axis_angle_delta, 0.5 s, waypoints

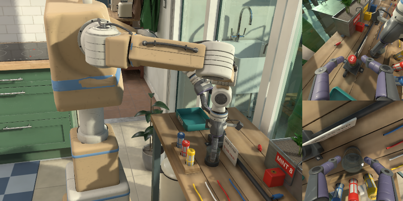R 412 -269 48, 0 1 -100, -51 -86 -1, 58, tips 0 -38 146, 0 37 147. L 492 -146 142, 32 -68 -66, -91 -43 0, 43, tips 0 30 146, 0 -30 147. Base. Camera -77 -1015 671, 28 86 -44, 95 -30 2

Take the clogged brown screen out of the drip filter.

right position: 0.1 0.2 0.0; rotation: -0.34 0.44 0.83 0.3; gripper: 5.9; thumb: 0.0 0.0 0.0; index: 0.0 0.1 0.0
left rotation: -0.23 -0.85 0.46 0.2; gripper: 4.4; thumb: 0.0 -0.1 0.0; index: 0.0 0.1 0.0
base: 0.0 0.0 0.0
